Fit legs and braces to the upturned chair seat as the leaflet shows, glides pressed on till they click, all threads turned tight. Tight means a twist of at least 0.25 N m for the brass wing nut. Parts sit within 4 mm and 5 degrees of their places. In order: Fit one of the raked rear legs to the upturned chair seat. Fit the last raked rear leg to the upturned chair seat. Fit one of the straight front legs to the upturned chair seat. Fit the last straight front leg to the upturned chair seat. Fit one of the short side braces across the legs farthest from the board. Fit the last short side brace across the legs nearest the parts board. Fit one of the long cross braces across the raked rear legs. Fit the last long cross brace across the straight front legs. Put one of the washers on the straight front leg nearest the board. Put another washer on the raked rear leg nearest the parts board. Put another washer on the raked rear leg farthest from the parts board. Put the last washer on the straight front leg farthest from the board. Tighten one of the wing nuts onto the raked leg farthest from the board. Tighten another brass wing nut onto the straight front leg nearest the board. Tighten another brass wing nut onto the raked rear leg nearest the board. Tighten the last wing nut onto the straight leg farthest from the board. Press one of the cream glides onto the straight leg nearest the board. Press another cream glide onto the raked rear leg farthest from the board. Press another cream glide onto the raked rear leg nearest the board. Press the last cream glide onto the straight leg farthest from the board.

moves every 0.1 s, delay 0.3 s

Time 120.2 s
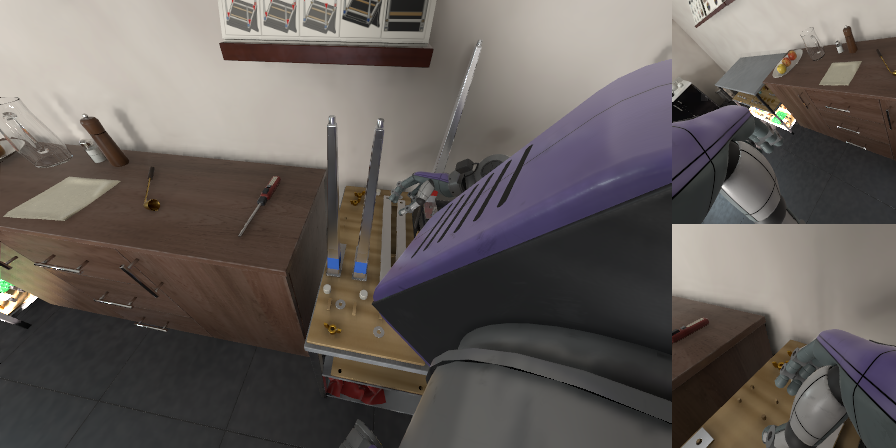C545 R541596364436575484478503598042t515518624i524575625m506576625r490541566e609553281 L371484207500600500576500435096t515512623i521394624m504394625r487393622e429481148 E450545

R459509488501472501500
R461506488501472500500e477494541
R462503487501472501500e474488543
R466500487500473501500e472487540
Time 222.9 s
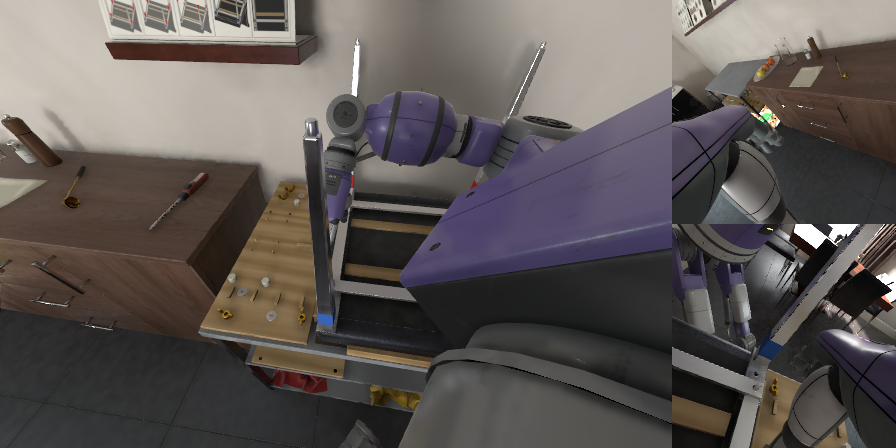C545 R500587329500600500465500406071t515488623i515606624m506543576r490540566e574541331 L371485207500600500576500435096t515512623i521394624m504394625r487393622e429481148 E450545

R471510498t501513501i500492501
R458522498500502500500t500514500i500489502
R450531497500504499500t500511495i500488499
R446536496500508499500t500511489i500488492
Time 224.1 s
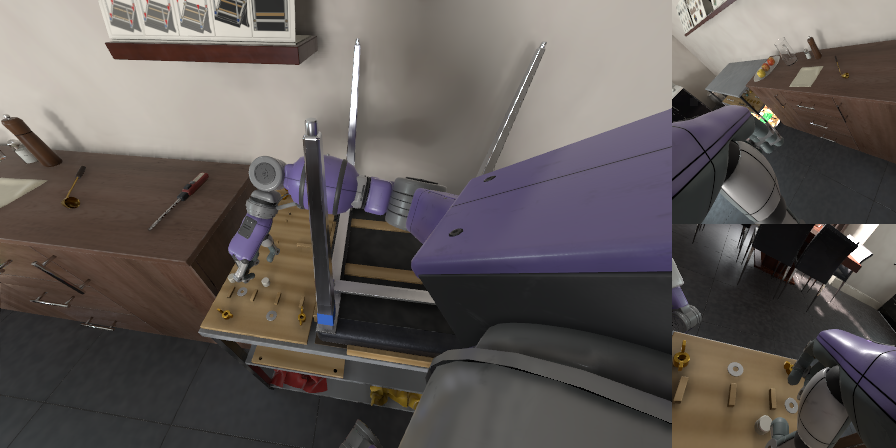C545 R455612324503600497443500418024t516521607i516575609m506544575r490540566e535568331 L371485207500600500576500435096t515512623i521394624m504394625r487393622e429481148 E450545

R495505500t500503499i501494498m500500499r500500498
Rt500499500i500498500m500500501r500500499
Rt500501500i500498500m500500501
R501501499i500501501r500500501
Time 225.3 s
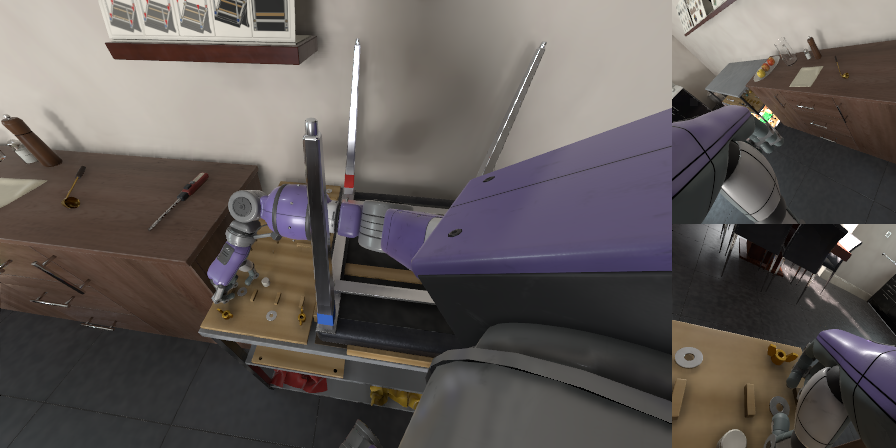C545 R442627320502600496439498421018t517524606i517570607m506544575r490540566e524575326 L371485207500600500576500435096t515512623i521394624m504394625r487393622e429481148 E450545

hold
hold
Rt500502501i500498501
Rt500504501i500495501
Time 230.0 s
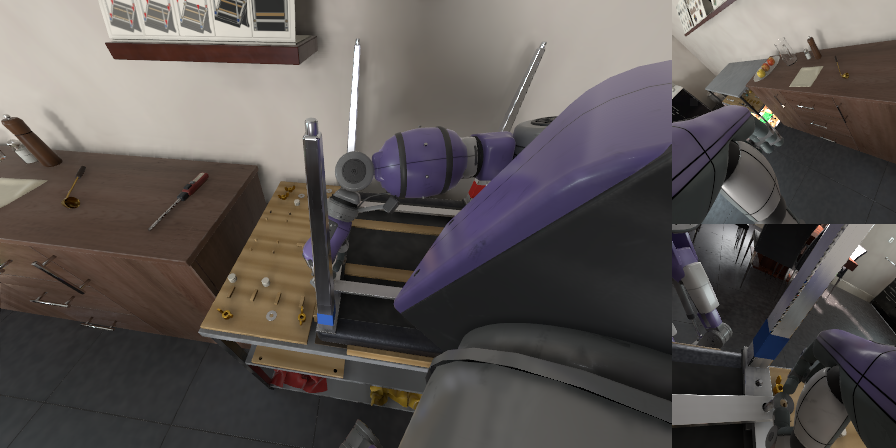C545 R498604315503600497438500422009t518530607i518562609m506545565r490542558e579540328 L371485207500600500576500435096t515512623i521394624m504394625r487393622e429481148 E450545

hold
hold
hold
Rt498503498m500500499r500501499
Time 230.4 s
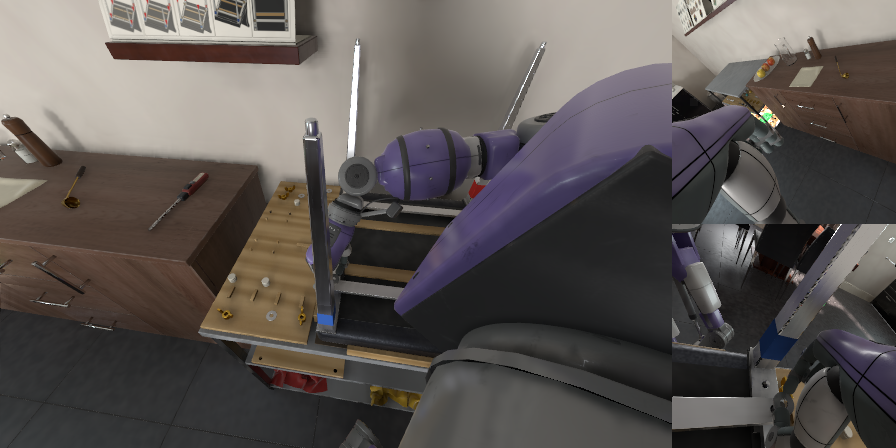C545 R499605314503600497438500422009t518530607i518562609m506545565r490542558e580538327 L371485207500600500576500435096t515512623i521394624m504394625r487393622e429481148 E450545

R499501500
R498502500
R499502500
R500502500
hold
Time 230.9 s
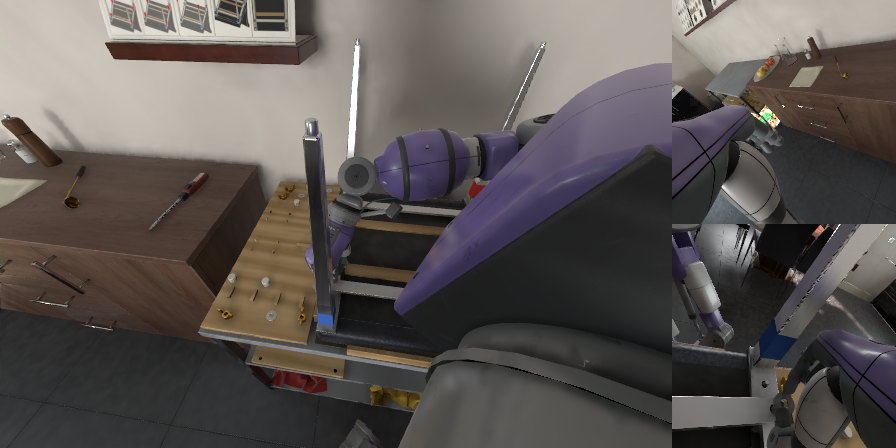C545 R499605314503600497438500422009t517530607i518562609m506545564r490543557e580539328 L371485207500600500576500435096t515512623i521394624m504394625r487393622e429481148 E450545

hold
R499501499
hold
R500501500
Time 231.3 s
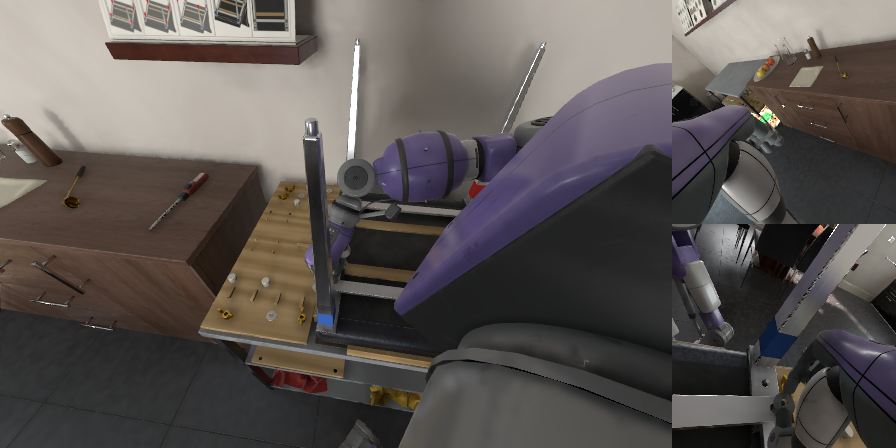C545 R499606314503600497438500422009t516530607i518562609m506545564r490543557e580540328 L371485207500600500576500435096t515512623i521394624m504394625r487393622e429481148 E450545

R501502500
R501503500
R500503500
R500500500
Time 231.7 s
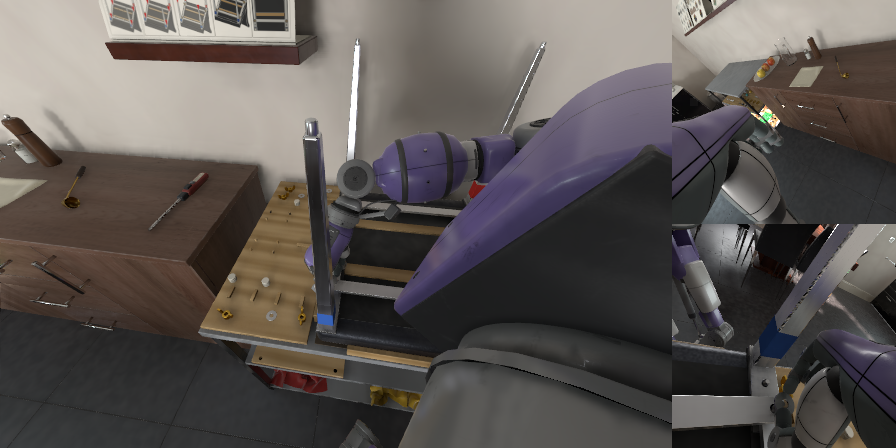C545 R498606314503600497438500422009t516530607i518562609m506545564r490543557e580540328 L371485207500600500576500435096t515512623i521394624m504394625r487393622e429481148 E450545

hold
hold
R500500500
hold
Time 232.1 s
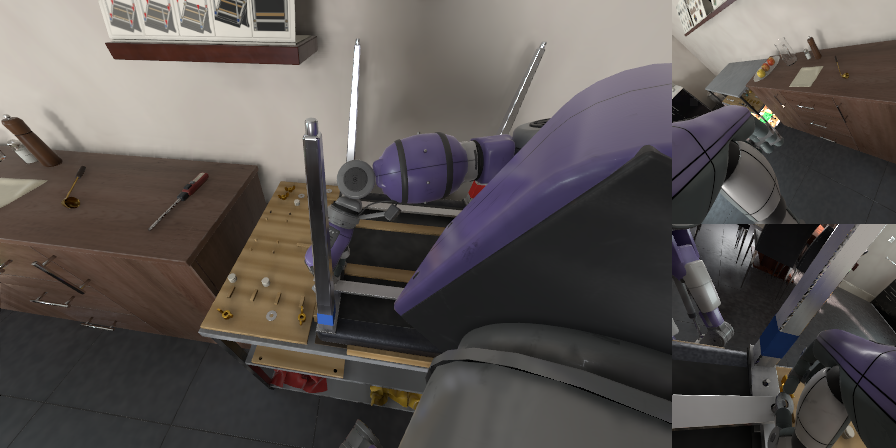C545 R499607314503600497438500422009t516530607i518562609m506545564r490543557e580540328 L371485207500600500576500435096t515512623i521394624m504394625r487393622e429481148 E450545

hold
hold
R500501500t501503498
R500502500
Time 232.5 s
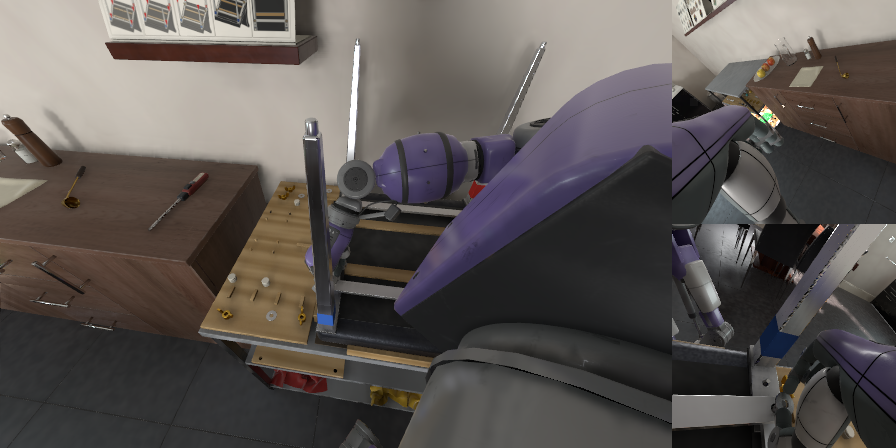C545 R499607314503600497438500422009t516530607i518562609m506545564r490543557e580540328 L371485207500600500576500435096t515512623i521394624m504394625r487393622e429481148 E450545

R500503500
R500504500
R500505500
R500505500
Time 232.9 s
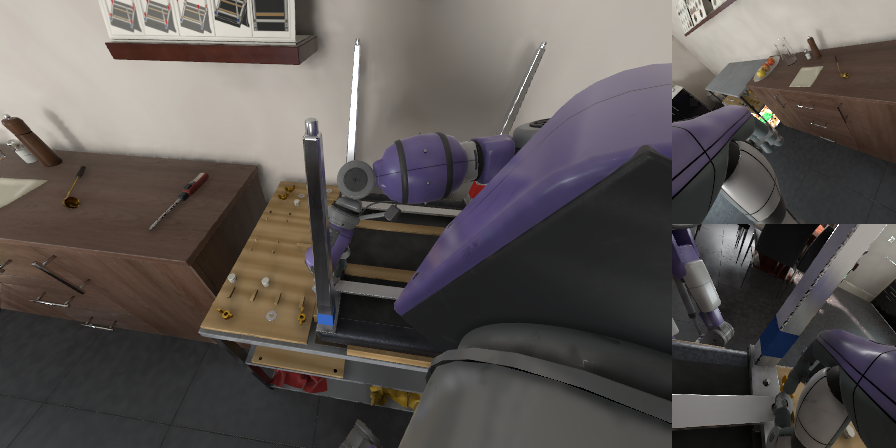C545 R499607314503600497438500422009t517530607i518562609m506545564r490543557e580540328 L371485207500600500576500435096t515512623i521394624m504394625r487393622e429481148 E450545

R500505500
R500505500
R500504500
R500503500
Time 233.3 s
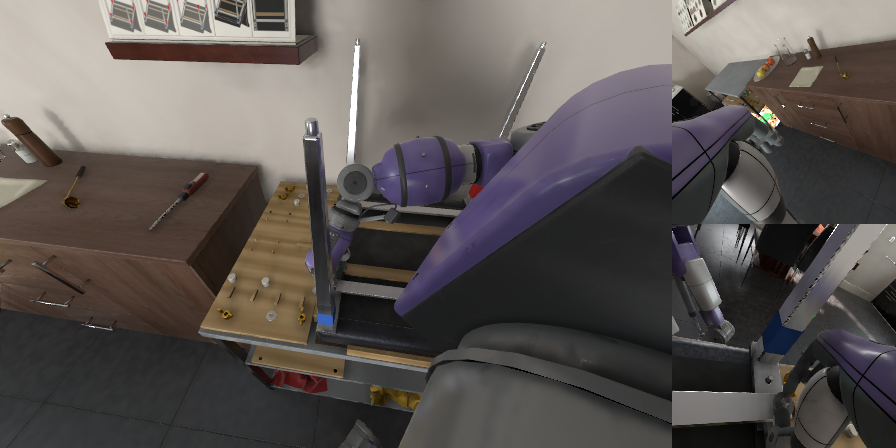C545 R499609314503600497438500422009t517530607i518562609m506545564r490543557e580541327 L371485207500600500576500435096t515512623i521394624m504394625r487393622e429481148 E450545

hold
hold
Rt500502499i501496499
Rt500501500i500499500
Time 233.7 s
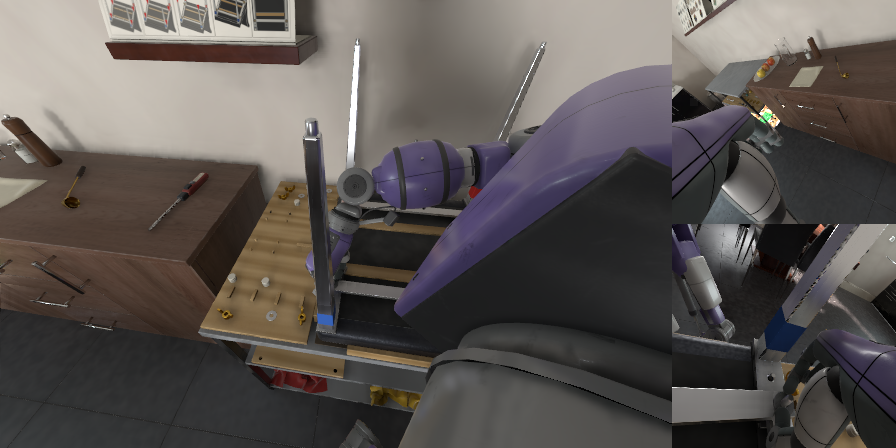C545 R499610314503600497438500422009t517530607i518562609m506545564r490543557e579542327 L371485207500600500576500435096t515512623i521394624m504394625r487393622e429481148 E450545

Rt500499500i500501500
Rt500498500i500502500
Rt500497501i500503500
Rt500496501i500504500
Rt499492501i498509500m500499503r500499503
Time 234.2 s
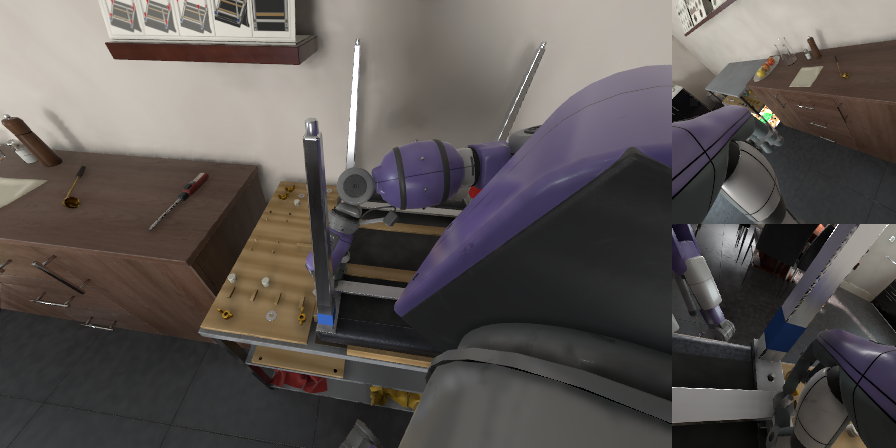C545 R499610314503600497438500422009t517529607i518562608m506545564r490543557e579542327 L371485207500600500576500435096t515512623i521394624m504394625r487393622e429481148 E450545

Rt499492500i499506499m500499506r500499505
Rt499494500m500500506r500499505
Rt500501499m500500506r500499505
Rt500503499r500499504
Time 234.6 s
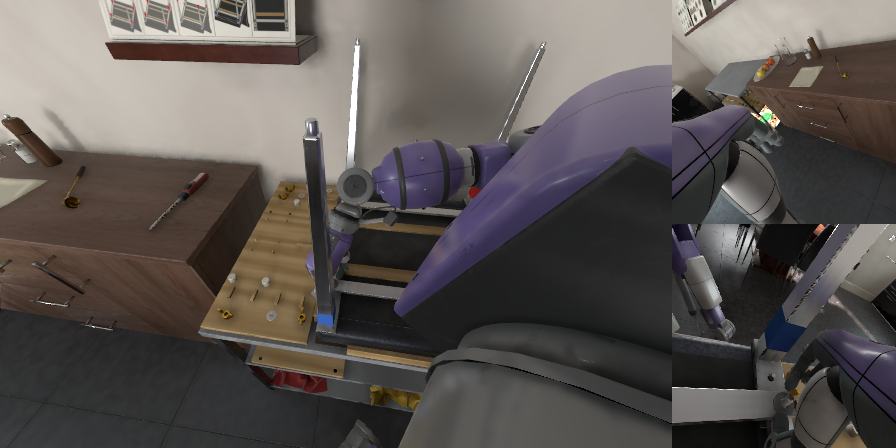C545 R499610314503600497438500422019t517523608i517570608m506544566r490542559e579542327 L371485207500600500576500435096t515512623i521394624m504394625r487393622e429481148 E450545

Rm500500503
R499496502500501500500t500502499
R495485506500503500500
R488481515501507500500
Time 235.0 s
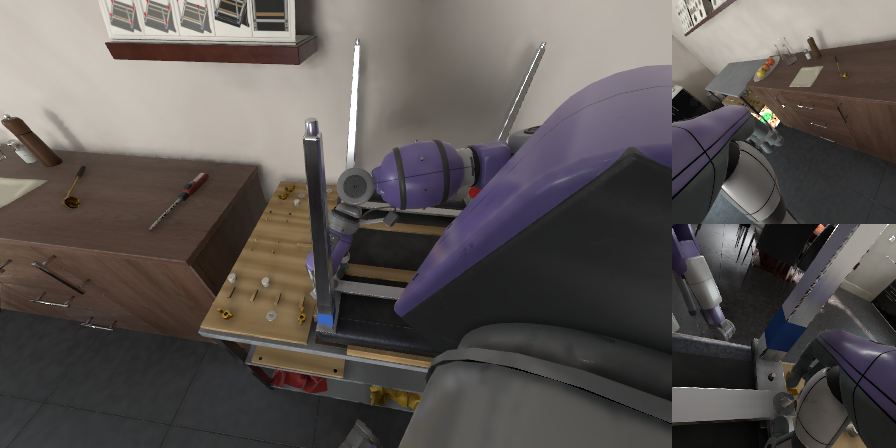C545 R499610314503600497438500422020t517522607i517571608m506544573r490541565e579542327 L371485207500600500576500435096t515512623i521394624m504394625r487393622e429481148 E450545

R478491532501515501500
R472503547501523502500
R472509553501526502500
R474510555502528502500
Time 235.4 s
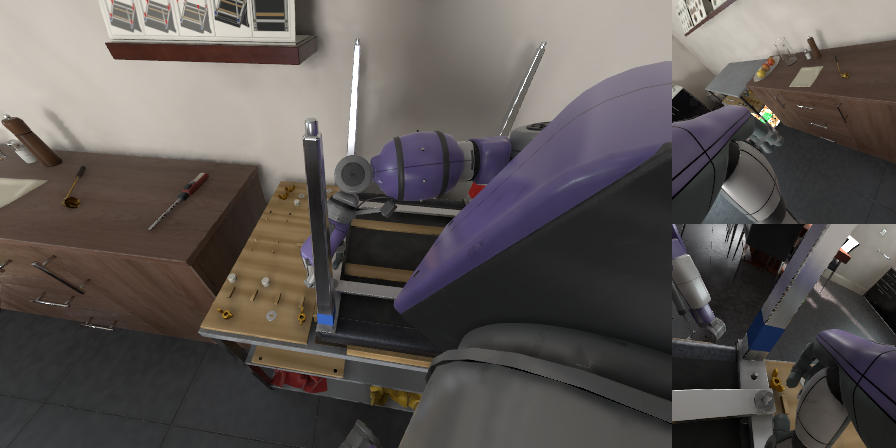C545 R495605319502600498432500427019t517523606i517571608m506544574r490540566e579542328 L371485207500600500576500435096t515512623i521394624m504394625r487393622e429481148 E450545

R478510552503528501500
R481509550503529501500
R482508548502528501500
R482508547501529501500
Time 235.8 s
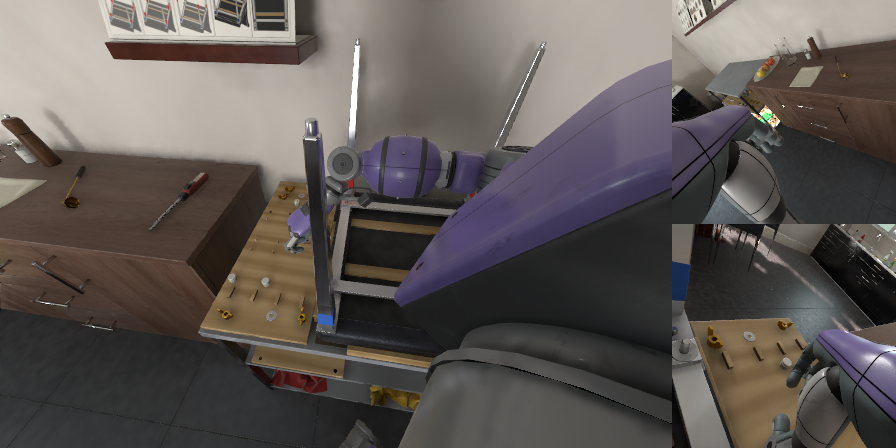C545 R484608341499600499409499458019t517523606i517571608m506544574r490540566e574551329 L371485207500600500576500435096t515512623i521394624m504394625r487393622e429481148 E450545

R483508544501529500500
R483508542501529500500
R481507541500528500500
R480507539500528500500
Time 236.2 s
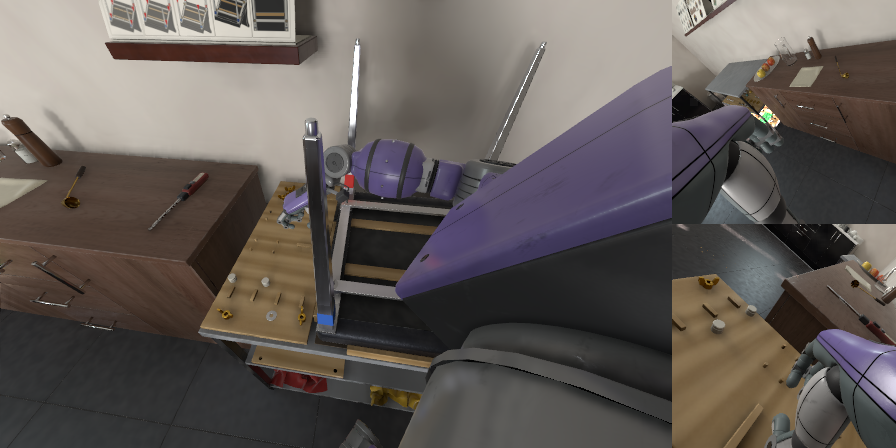C545 R476612361499600500400499497019t517523606i517571608m506544574r490540566e567557330 L371485207500600500576500435096t515512623i521394624m504394625r487393622e429481148 E450545

R479507536500528500500e469509504
R476507535499529500500
R472507534499528501500
R471507529500525501500
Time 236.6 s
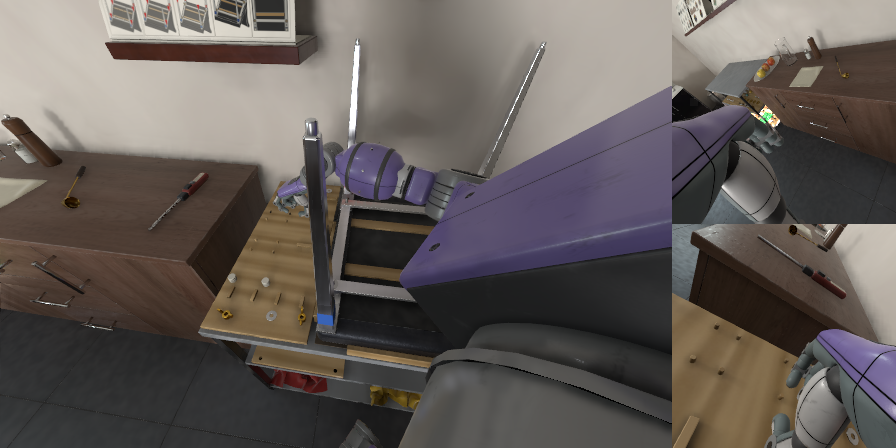C545 R469615377499600499407500537019t517523606i517571607m506544574r490540566e556563331 L371485207500600500576500435096t515512623i521394624m504394625r487393622e429481148 E450545

R473505523501520500500
R478503516501515500500
R489502507
R497501502
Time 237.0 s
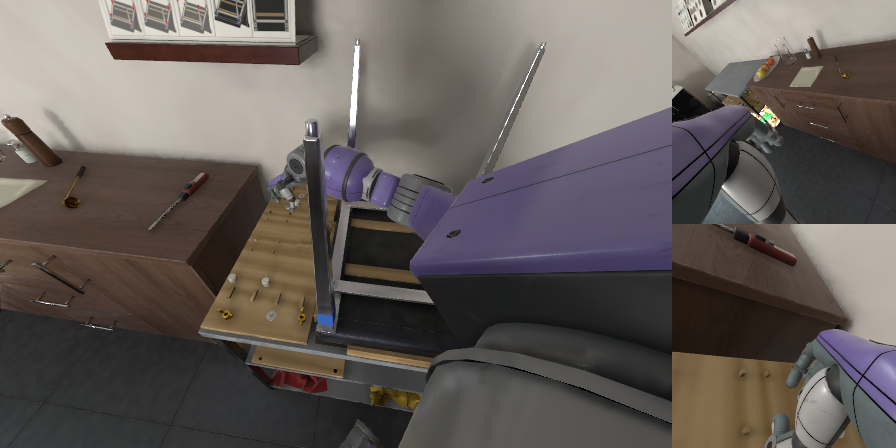C545 R457618390498600497427500569019t517523606i517571607m506544574r490540566e539567332 L371485207500600500576500435096t515512623i521394624m504394625r487393622e429481148 E450545

hold
hold
R501501500 B500500501
R506501502500501500500 B500499504
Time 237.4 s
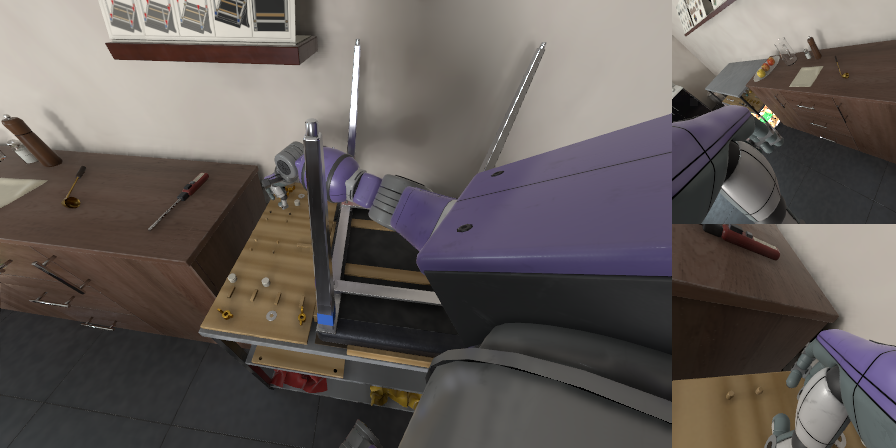C545 R453618393497600498434500575019t517523606i517571607m506544574r490540566e530567332 L371485207500600500576500435096t515512623i521394624m504394625r487393622e429481148 E450545

R512500504500502500500 B499499509
R516500506500503500500 B498498514
R519500507500504500500 B498498517
R518499506500504500500 B499498517
R516500506500503500500 B499498515
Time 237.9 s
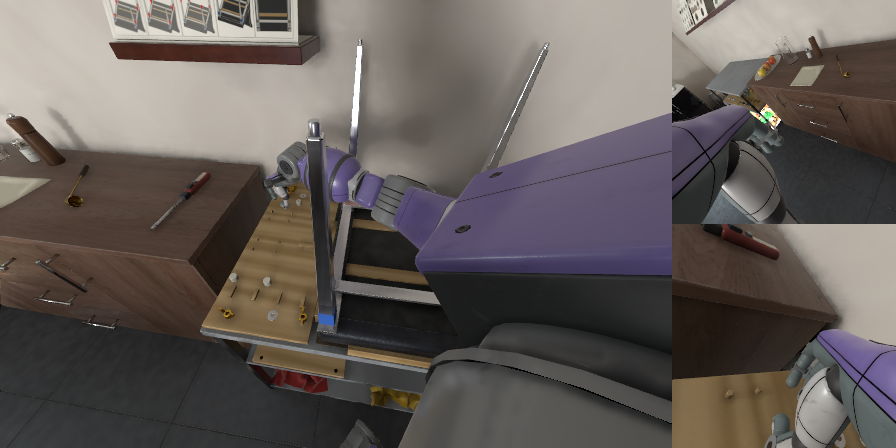C545 R456618394497600498435500576019t517523606i517571607m506544574r490540566e532567332 L371485207500600500576500435096t515512623i521394624m504394625r487393622e429481148 E450545

R510501503 B499499511
R505500502
hold
hold
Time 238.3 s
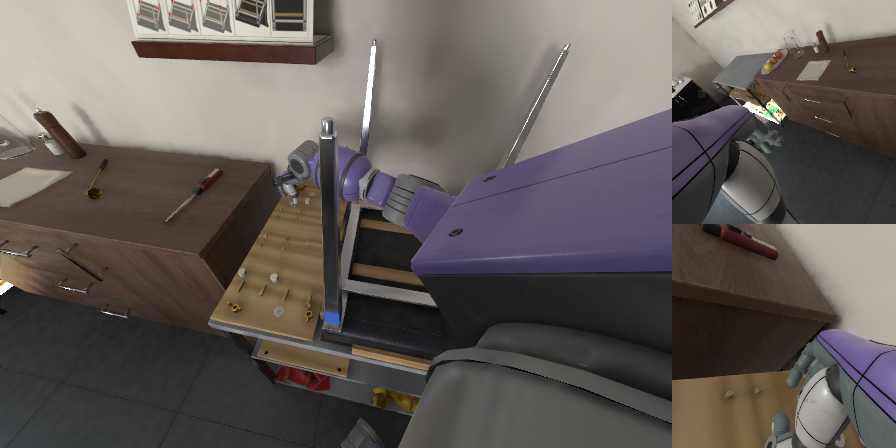C545 R463618397497600498439500579019t517523606i517571607m506544574r490540566e538567332 L371485207500600500576500435096t515512623i521394624m504394625r487393622e429481148 E450545

hold
hold
hold
hold
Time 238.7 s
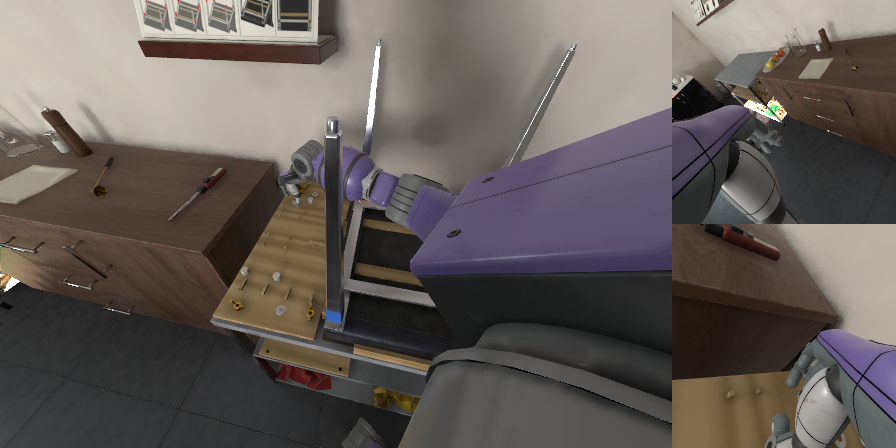C545 R464618397497600498439500579019t517523606i517571607m506544574r490540566e539567332 L371485207500600500576500435096t515512623i521394624m504394625r487393622e429481148 E450545

hold
R500499500 L500502500
Re501503501 L500505500e499506500
Re502506502 L499509500e498510501
Re503508503 L499512501e498513501
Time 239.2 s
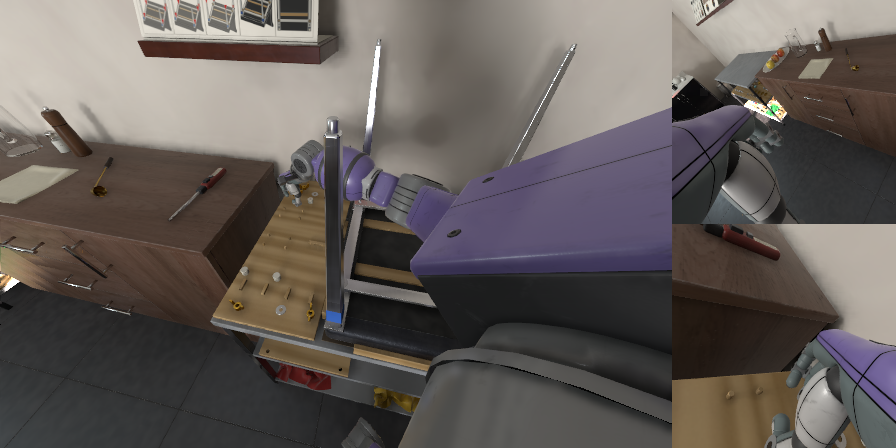C545 R464618397497600498439500579019t517523606i517571607m506544574r490540566e539567332 L371485207500600500576500435096t515512623i521394624m504394625r487393622e429481148 E450545

Re503509504 L500513501e498515501
Re503511504 L500516500e497518500
R500499500e503512504 L500519500e497520500
Re503512505 L500520500e497521500
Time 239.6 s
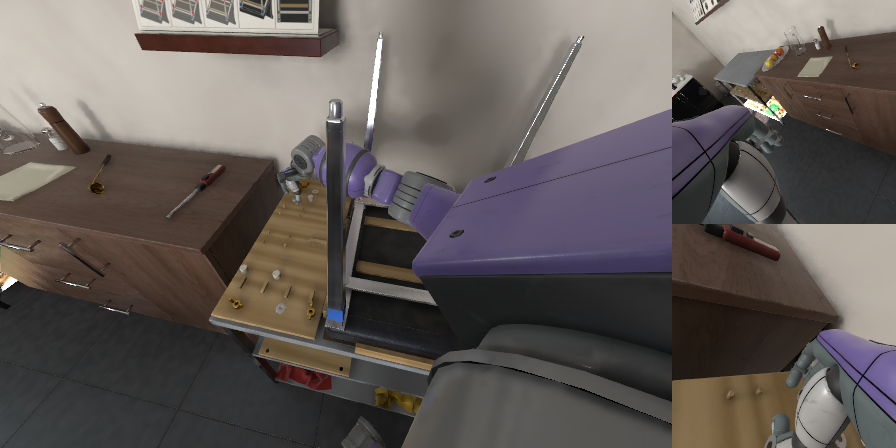C545 R465614397497600498439500579019t517523606i517571607m506544574r490540566e540565332 L371486207500600500576500435096t515512623i521394624m504394625r487393622e429481147 E450545

Re503513505 L500521500e498522500
Re502514505 L500521500e497523500
Re501514505 L500521500e497522500
Re501514505 L500520500e498522500
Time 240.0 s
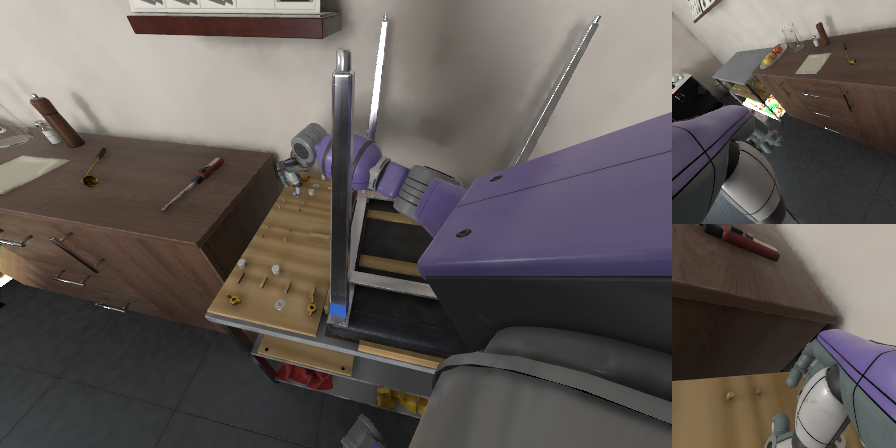C545 R466606396497600498439500579019t517523606i517571607m506544574r490540566e543562333 L372486206500600500576500435096t515512623i521394624m504394625r487393622e429482146 E450545

Re501513505 L500520499e498521500
R500500500e501512504 L501518499e498519500
R500500500e500510503 L501515500e498517500
Re500509503 L500513500e498514500
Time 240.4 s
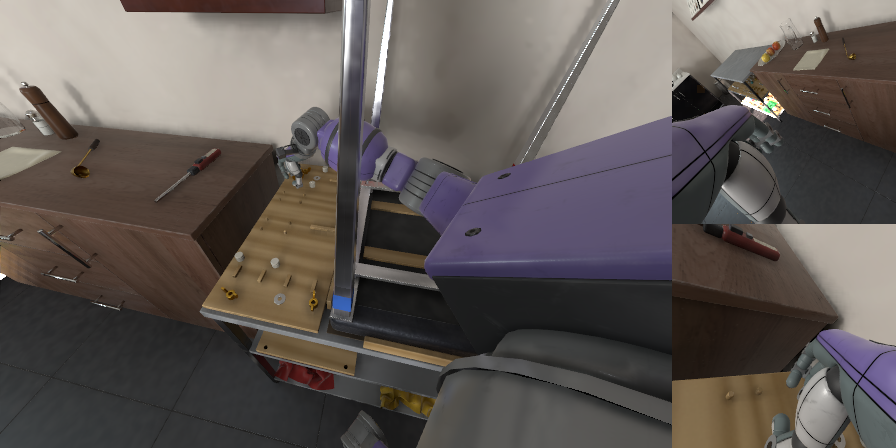C545 R468597394497600499439499579019t517523606i517571607m506544574r490540566e545559334 L374486205500600500576500435096t515512623i521394624m504394625r487393622e429482144 E450545

R500501500 L500510500e499511500
L501507500e499507500
L501504500
hold
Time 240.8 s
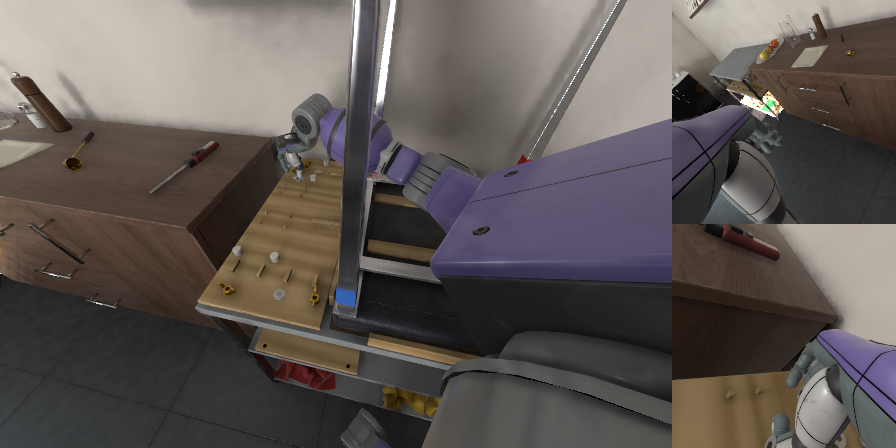C545 R469591393497600498439500579019t517523606i517571607m506544574r490540566e546558334 L375486204500600500576500435096t515512623i521394624m504394625r487393622e430483143 E450545

hold
hold
R507501507500504499500
R516501515500510499500
R525504526500517499500 L500500500
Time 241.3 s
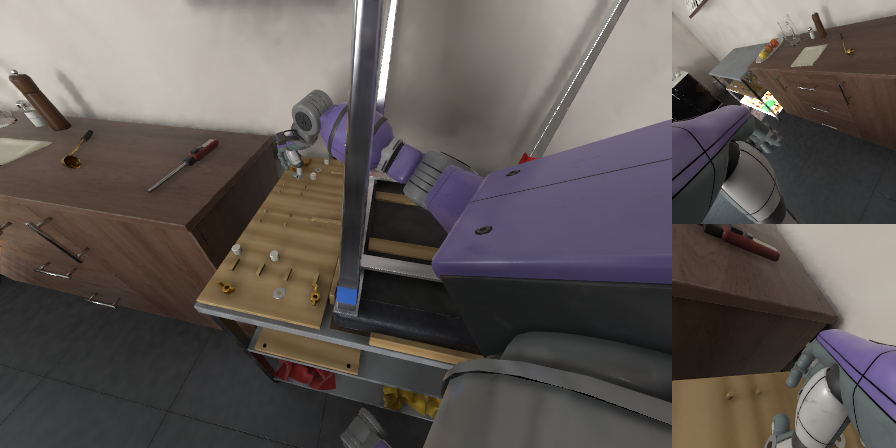C545 R469590393497600498439500579019t517523606i517571607m506544574r490540566e547557334 L376486203500600500576500435096t515512623i521394624m504394625r487393622e430484143 E450545

R530509534500521498500
R531506537500522499500
R530502536500522501500
R526502527501517501500
